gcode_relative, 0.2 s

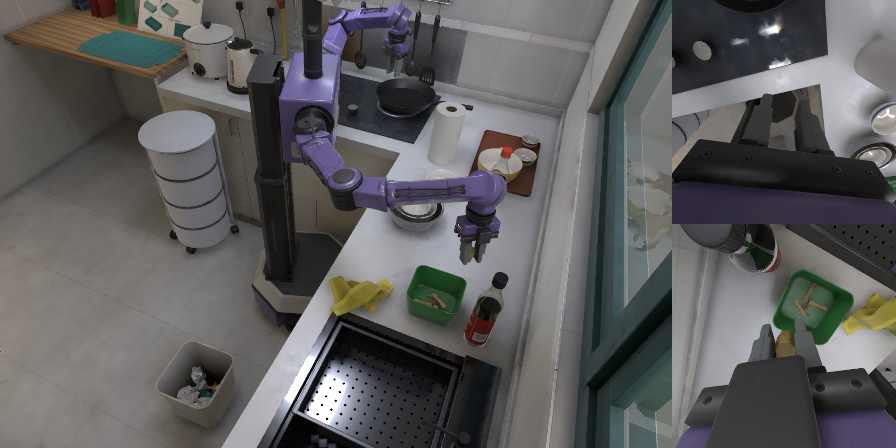R 523 -598 1024, 4 -15 -99, -97 -26 0, 27. L 332 309 1081, 0 0 -100, 71 -70 0, 30. Base. Camera 218 -1392 1899, -4 71 -70, 100 8 2

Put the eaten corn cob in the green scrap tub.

T1 G91 G1 X0.6 Y0.4 Z0.4 A0.0 B0.0 C0.0 S21.0
M100 (base) 0.0 0.0 -4.7
